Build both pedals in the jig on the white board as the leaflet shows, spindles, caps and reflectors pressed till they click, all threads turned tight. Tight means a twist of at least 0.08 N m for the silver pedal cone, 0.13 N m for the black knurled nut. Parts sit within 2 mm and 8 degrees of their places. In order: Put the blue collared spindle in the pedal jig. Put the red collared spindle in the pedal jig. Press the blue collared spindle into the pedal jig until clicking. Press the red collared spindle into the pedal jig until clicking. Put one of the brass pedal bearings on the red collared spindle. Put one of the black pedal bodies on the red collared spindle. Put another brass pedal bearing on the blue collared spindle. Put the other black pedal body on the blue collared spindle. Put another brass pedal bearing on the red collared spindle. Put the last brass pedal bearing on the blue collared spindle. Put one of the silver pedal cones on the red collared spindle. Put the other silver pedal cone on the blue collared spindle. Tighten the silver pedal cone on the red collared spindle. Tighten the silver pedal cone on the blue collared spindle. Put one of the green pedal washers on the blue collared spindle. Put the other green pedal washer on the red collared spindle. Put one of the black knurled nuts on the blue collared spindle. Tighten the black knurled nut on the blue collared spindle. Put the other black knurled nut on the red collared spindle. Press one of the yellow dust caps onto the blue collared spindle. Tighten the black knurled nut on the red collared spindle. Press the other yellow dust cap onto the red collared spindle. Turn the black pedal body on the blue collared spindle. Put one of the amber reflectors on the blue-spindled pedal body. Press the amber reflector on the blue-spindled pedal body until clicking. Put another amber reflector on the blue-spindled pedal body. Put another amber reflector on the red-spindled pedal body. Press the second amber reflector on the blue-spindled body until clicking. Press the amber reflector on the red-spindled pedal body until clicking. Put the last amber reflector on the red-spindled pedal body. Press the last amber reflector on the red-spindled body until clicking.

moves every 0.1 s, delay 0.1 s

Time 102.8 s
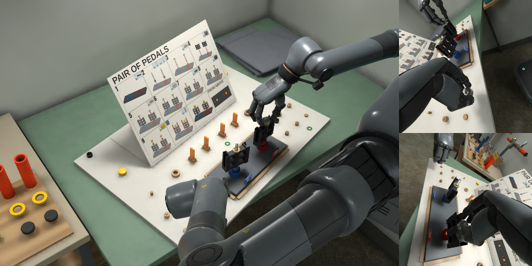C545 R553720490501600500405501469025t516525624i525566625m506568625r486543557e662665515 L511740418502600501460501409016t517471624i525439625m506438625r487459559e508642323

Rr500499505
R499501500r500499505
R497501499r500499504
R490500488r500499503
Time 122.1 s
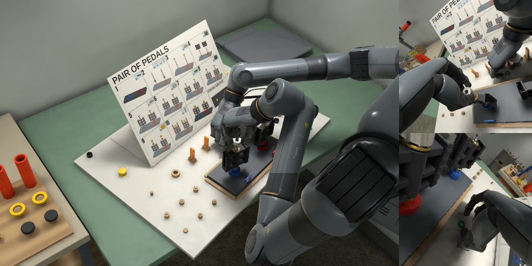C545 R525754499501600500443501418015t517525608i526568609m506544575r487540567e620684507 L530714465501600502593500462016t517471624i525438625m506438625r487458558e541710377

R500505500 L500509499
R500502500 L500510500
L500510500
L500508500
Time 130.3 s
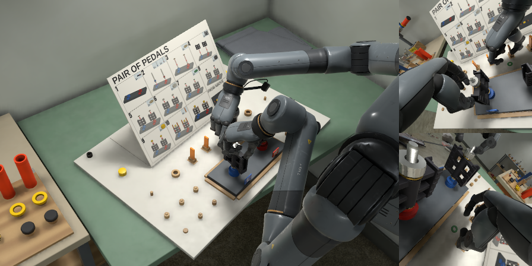C545 R525744498501600500447500415015t517524608i526568609m506544575r487540567e621681510 L531720458500600502593501463028t517475623i526429625m506431625r487460566e543712367

L520500534
L507500525
L479500518
L471499501m500503499
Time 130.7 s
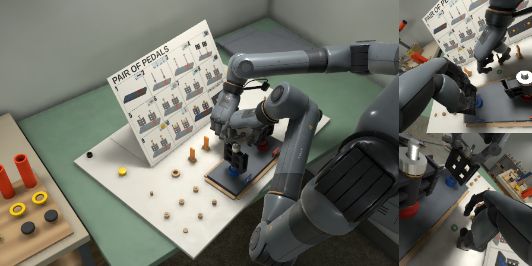C545 R525745499501600499447500415015t517524608i526568609m506544575r487540567e621681510 L534720470500600501593500462028t517475623i526431624m506430625r487460566e543711378

L488500482
L495500476
L484500479t497500500
R500499499500499500500 L492500478t496496499e496500479
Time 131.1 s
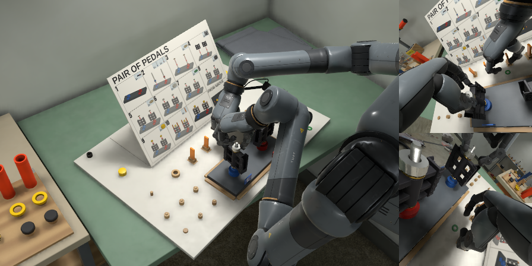C545 R526745499501600499447500415015t517524608i526568609m506544575r487540567e621681510 L527720465501600502592500462033t519481624i525431624m506431624r487460566e542711374

L517500473t497491499e505503477
R498501499 L525501488
L513500516t500499500
R502500501 L510500532
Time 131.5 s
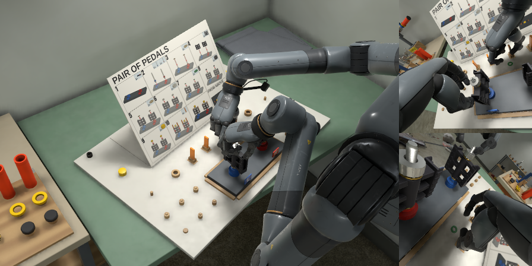C545 R525745498501600499448500415015t517524608i526568609m506544575r487540567e620681510 L531720458500600502593500463027t516475623i526431625m506431624r487460566e543712367

L520500534t501501500i500502500
R501501503500501500500 L507500526i500504499
R502499501 L479499519i500501500
L471499501
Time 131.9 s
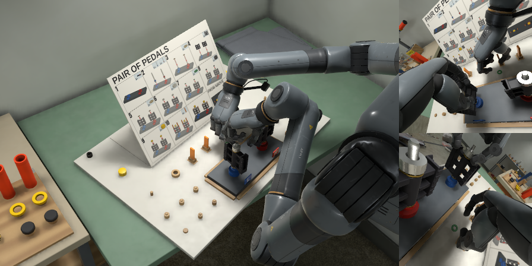C545 R525745499501600499447500415015t517524608i526568609m506544575r487540567e621681510 L534720471500600501593500462028t517476623i526431624m506430625r487460566e544711378

R498499498 L489500481e494501482
R498500498 L495500475
L484500479
L489502486t493504501
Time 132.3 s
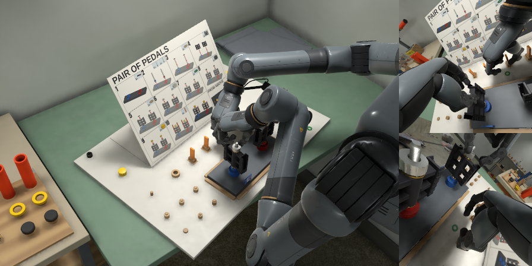C545 R526745499501600499447500415015t517524608i526568609m506544575r487540567e621681510 L527719466501600503592500462026t527474623i526431625m506431624r487460566e541711375

R498500497 L508505494t489501501
L515507500t490498500
R498501500500499500500 L510506502t490500500
R501499502 L505501503t497499500
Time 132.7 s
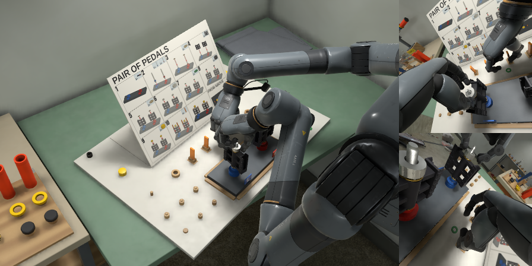C545 R525745498501600500447500415015t517524608i526568609m506544575r487540567e621681510 L529720464501600502593500462029t516476624i526431625m506431624r487460566e542712373

R502499502500500500500 Lt501499500
R501499500 Lt503500500
R500500500 L500500500t503500500
Lt502495500i500504500m500503500
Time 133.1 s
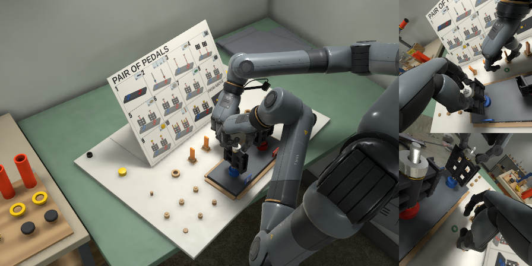C545 R525744498501600500447500415015t517524608i526568609m506544575r487540567e620681510 L530720464501600502593500462028t516475624i526431625m506431624r487460566e542712373

Lt501494500i500505500m500505500
Li499505500m500505500
R500500499 L500499499t500500499i499505500m500505500
Li499505500m500505500
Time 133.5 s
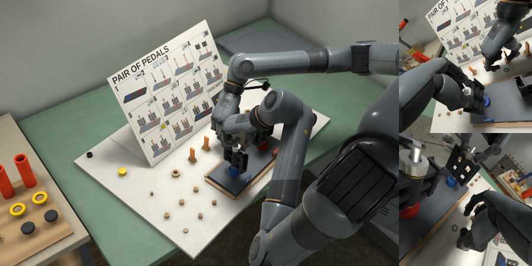C545 R526745499501600500447500415015t517524608i526568609m506544575r487540567e621681510 L530720465501600502593500462019t517472624i525436625m506436625r487460566e542712374

L499500500i500501500m500505500
Lt500494499i500504499m500502499
Lt501484496i499508497m500505497r500500498
Lt503476493i499511496m500508496r500500497
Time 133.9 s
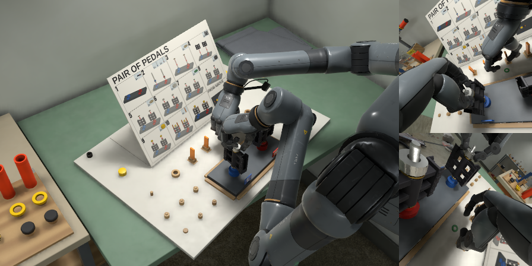C545 R525745499501600500447500415015t517524608i526568609m506544575r487540567e621681510 L530720465501600502593500462017t516472623i525438625m506439625r487460566e542712374

Lt502482495i499509497m500507497r500500497
Lt503482495i499510497r500500497
L500503500r500500497
L500505500500502500500r500500497
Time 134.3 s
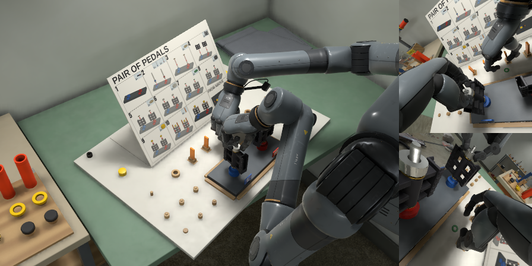C545 R525745499501600500447500415015t517524608i526568609m506544575r487540567e621681510 L530720465501600502593500462015t516471623i525438625m506440624r487460562e542712374

L500505500500509500500t503481494m500508496r500500497
L499505500499516499500t504479493i499512496m500509496
L499504500499519499500t504476492i499513495m500510496r500499498e486495482
L500504500500520499500t503475491i499514495r500499498
